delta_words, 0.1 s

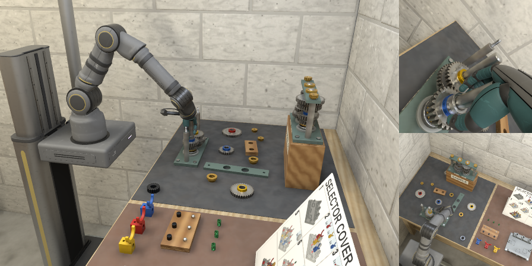R -36 558 1224, 3 100 0, 31 -1 95, 38, tips 12 14 104, 20 65 105, 5 65 105. Base. Camera 1478, 0 41 91, 100 0 0

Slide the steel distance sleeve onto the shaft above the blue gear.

R up 13 tipaway 0 open 1t500500500i500500500m500501500
